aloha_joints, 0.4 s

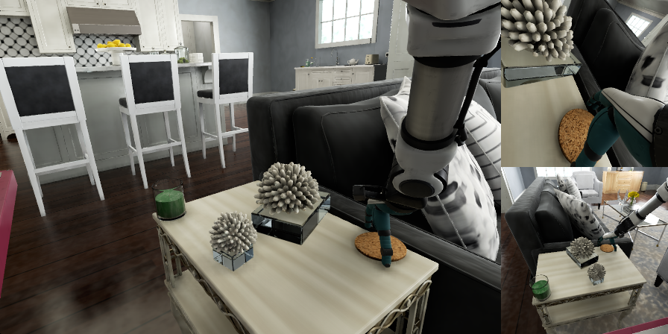R joints 27 71 29 87 -138 -10 73, 947 -95 12, 1 1 -100, 71 71 1, 96, tips 15 -20 119, 21 114 120, 4 115 120, -13 115 117. Camera 439 -381 373, 53 78 -33, 81 -58 -5
[0.473, 1.240, 0.501, 1.514, -2.412, -0.180, 1.280, 1.00, 0.015, -0.020, 0.119, 0.021, 0.114, 0.120, 0.004, 0.115, 0.120, -0.013, 0.115, 0.117]

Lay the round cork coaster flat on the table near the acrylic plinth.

[0.473, 1.240, 0.501, 1.514, -2.412, -0.180, 1.280, 0.96, 0.015, -0.006, 0.124, 0.021, 0.098, 0.125, 0.004, 0.101, 0.125, -0.013, 0.101, 0.121]
